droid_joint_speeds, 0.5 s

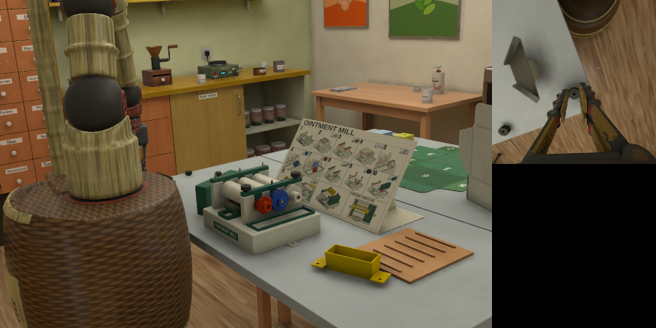R joints -67 19 38 96 0 27 -9, 232 470 744, 0 0 -100, -97 25 0, 21. Torso joints 144. Base. Camera -219 -1152 1254, 44 85 -28, 88 -47 -6

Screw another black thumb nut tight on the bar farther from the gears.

[0.16, -0.40, 0.00, 0.35, -0.02, 0.05, -0.75, 0.92, 0.000, 0.000, 0.000, 0.000]
